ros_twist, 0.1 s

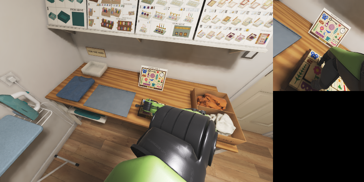R 316 -482 75, 3 0 -100, 37 -93 1, 31, tips 15 14 125, 15 77 126, 6 44 71, -10 40 64. Base. Head -52 49. Camera 99 -62 828, 41 -52 -75, -78 -62 0

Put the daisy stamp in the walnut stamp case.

twist: {linear: {x: -0.002, y: -0.002, z: -0.023}, angular: {x: 0.00, y: 0.00, z: 0.00}}
gripper: {position: 0.028}
thumb: {thumb_x: 0.000, thumb_y: 0.000, thumb_z: 0.000}
index: {index_x: 0.000, index_y: 0.000, index_z: 0.000}
middle: {middle_x: 0.000, middle_y: 0.000, middle_z: 0.000}
ring: {ring_x: 0.000, ring_y: 0.000, ring_z: 0.000}
cmd_vel: {linear: {x: 0.000, y: 0.000}, angular: {z: 0.00}}
head: {pan: 0.00, tilt: 0.00}
